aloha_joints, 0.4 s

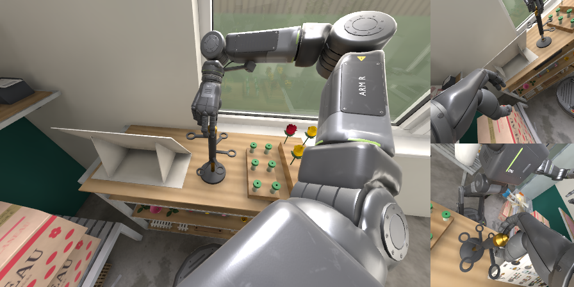R joints -49 127 50 97 150 -87 -99, 357 -247 281, 0 0 -100, -65 76 0, 37, tips 15 21 124, 24 73 125, 6 73 126, -10 40 65, -21 38 59. L joints 132 82 -89 118 119 -86 0, 313 300 401, 0 0 -100, -71 71 0, 46, tips 15 -16 124, 24 -77 126, 6 -77 125, -10 -40 66, -22 -39 60. Torso joints 377. Base. Head -35 47. Camera 57 -46 590, 56 -40 -73, -58 -82 0
[2.305, 1.429, -1.561, 2.053, 2.069, -1.506, -0.008, 0.48, 0.015, -0.016, 0.124, 0.024, -0.077, 0.126, 0.006, -0.077, 0.125, -0.010, -0.040, 0.066, -0.022, -0.039, 0.060, -0.848, 2.225, 0.875, 1.701, 2.615, -1.525, -1.732, 0.39, 0.015, 0.021, 0.124, 0.024, 0.073, 0.125, 0.006, 0.073, 0.126, -0.010, 0.040, 0.065, -0.021, 0.038, 0.059, 0.377, 0.000, 0.000, 0.000, -0.617, 0.812]

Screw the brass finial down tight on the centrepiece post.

[2.305, 1.429, -1.560, 2.053, 2.070, -1.506, -0.007, 0.48, 0.015, -0.016, 0.125, 0.024, -0.077, 0.126, 0.006, -0.078, 0.126, -0.010, -0.040, 0.066, -0.021, -0.039, 0.060, -0.924, 2.340, 0.936, 1.629, 2.575, -1.722, -2.033, 0.28, 0.015, 0.022, 0.124, 0.024, 0.065, 0.125, 0.006, 0.064, 0.125, -0.010, 0.040, 0.066, -0.021, 0.038, 0.059, 0.377, 0.000, 0.000, 0.000, -0.616, 0.812]
